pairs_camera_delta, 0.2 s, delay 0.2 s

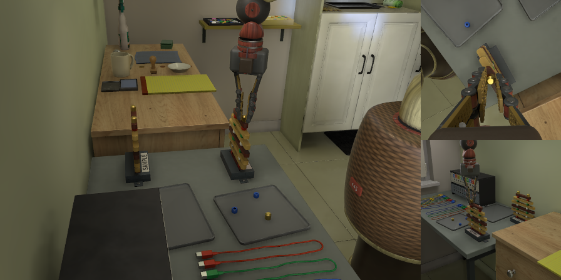R 95 -74 1021, -3 89 46, -96 -15 23, 13. Base. Camera 1384, 3 -89 -46

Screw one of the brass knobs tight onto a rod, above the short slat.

position x=+0 y=+0 z=+0 rotation rx=+0.0 ry=+0.3 rz=+0.0 grip=+13 | base forward=+0 left=+0 turn_left=+0.0
